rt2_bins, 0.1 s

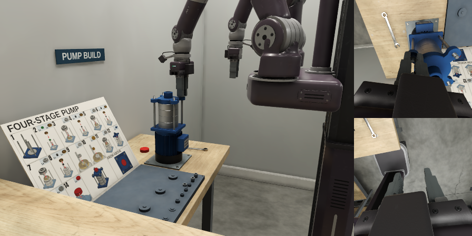R 287 -294 1043, 1 0 -100, 6 -100 0, 44. L 416 9 995, -1 0 -100, 23 97 0, 12. Base. Camera -24 996 1180, 41 -88 -26, -91 -42 0

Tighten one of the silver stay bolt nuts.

0 128 128 128 128 128 128 135 128 128 128 128 128 129 255 128 128 128
